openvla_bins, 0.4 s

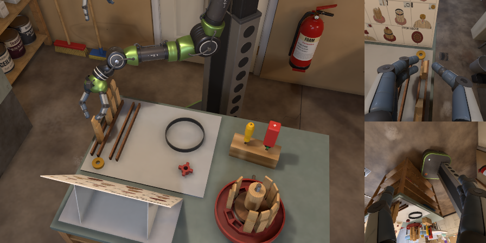R -396 -534 1663, 29 66 69, 67 -65 35, 126, tips 0 -75 146, 12 74 147, -12 74 147. L -341 -25 1338, -11 99 8, -98 -12 16, 26, tips 0 22 146, 12 -21 146, -12 -21 147. Base. Camera 1233, 0 -60 -80

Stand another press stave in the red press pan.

128 128 128 128 128 128 255 128 128 128 128 128 128 128 128 128 129 130 130 128 128 128 51 128 128 128 128 128 128 128 128 128 128 128 128
